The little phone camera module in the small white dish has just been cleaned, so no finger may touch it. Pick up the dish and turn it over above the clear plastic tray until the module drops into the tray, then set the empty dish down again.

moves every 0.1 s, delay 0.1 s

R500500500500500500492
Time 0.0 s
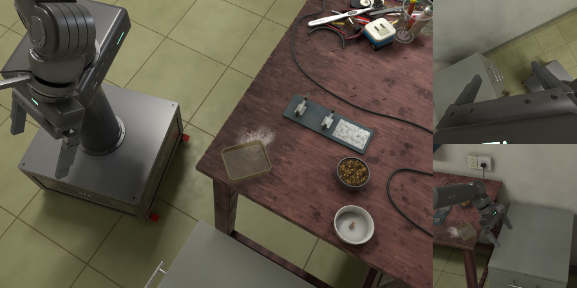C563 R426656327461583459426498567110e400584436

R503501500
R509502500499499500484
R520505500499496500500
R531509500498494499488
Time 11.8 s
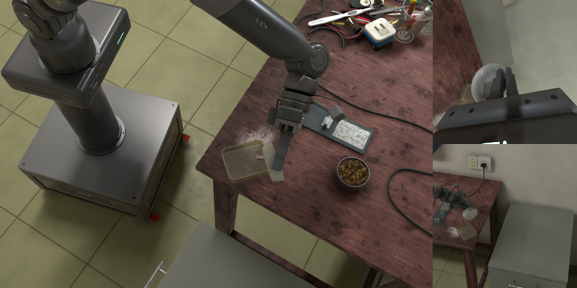C563 R533700337476552418473415454008e464617406

R522503481502503481500
R523504481502503481500
R523504480502503481500
R523505481502502481500
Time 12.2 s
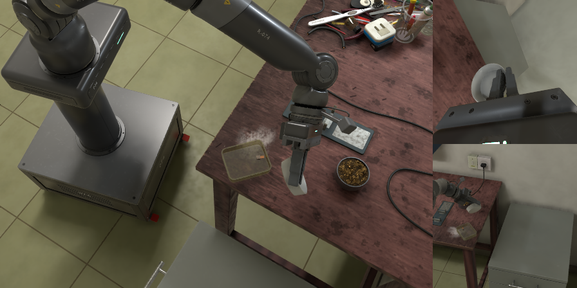C563 R542701328487559421449427454008e464620402

R522506482502502481500
R521507482502503481500
R521509483502503481500
R520510484502503481500e502511488
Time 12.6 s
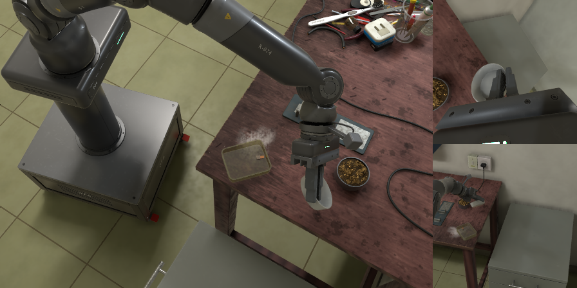C563 R551703321501563423430445454008e466624398

R519510485502503481500e501510488
R517511486502503481500
R517511488502503481500
R514513489502503481500
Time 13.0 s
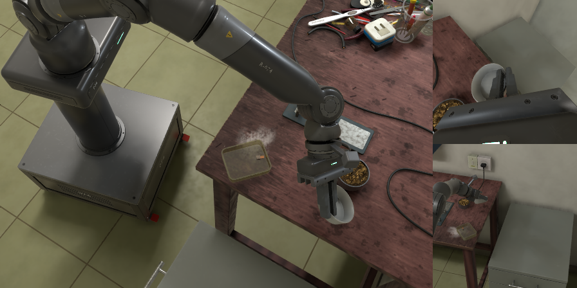C563 R559708314514563424416468457008e467628393

R513514491502503481500
R512514492502503481500
R511517493502503481500
R509520494502503481500
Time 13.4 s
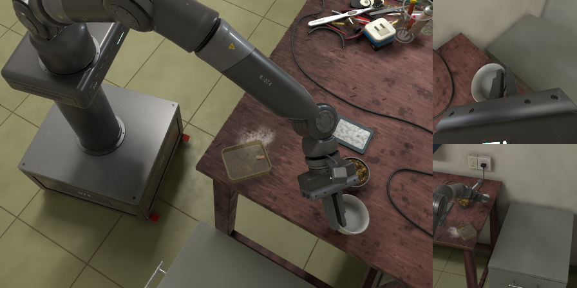C563 R565714310528560425408493461008e468632392

R507522497502503483500
R504520498501502488500
R502516500501501493500
R501509500
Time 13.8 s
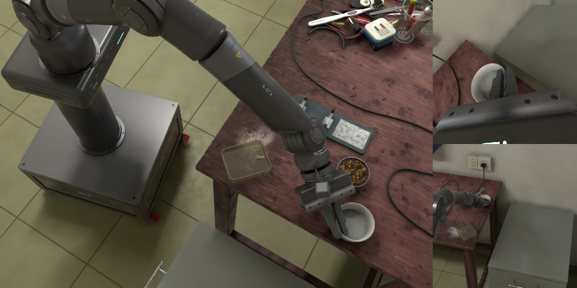C563 R568722308538554425408515464008e472636393

R500505499500501498500
hold
hold
hold
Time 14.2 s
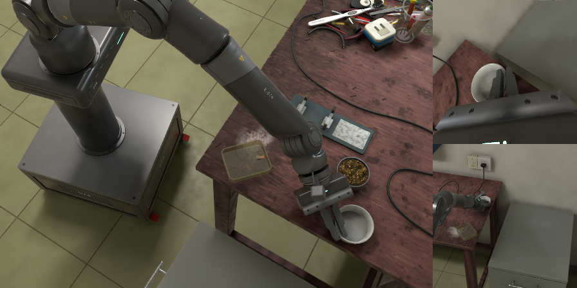C563 R568725308539553425408518465008e473637393

hold
hold
R500499500500500500519
hold
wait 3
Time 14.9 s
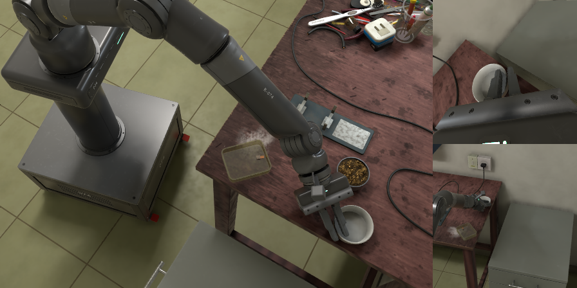C563 R568725308539553425408518465019e473637393

hold
R499500501
R497495503
R495489507500500500540
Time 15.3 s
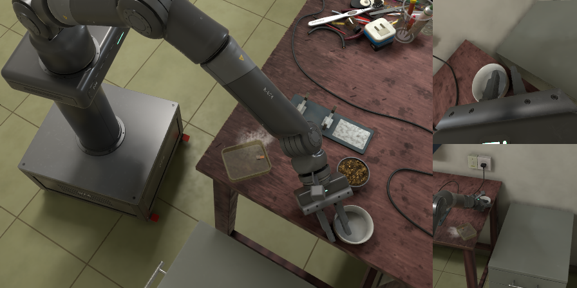C563 R568725308539553425408518465027e473637393

R491479513500500500540
R488471519500500500540e484471510
R485466523500500500540
R484466524500500501540
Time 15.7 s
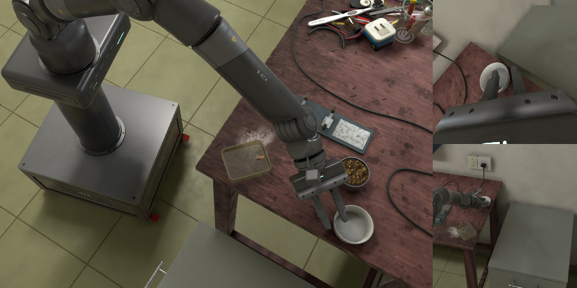C563 R564716314539553424408518465032e469629397

R485469523500500500540
R487474520500500500540
R490482515500500500540
R494489510500500500540
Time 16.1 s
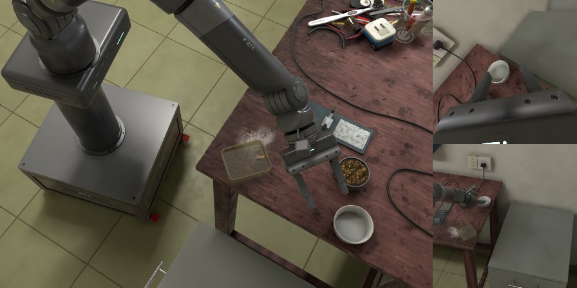C563 R558704323539552424408518465068e462617403

R497495504501500500537
hold
hold
hold
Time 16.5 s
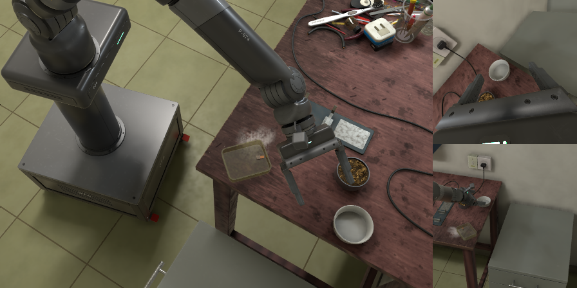C563 R557702325539553425408519465104e459614405

hold
hold
hold
hold
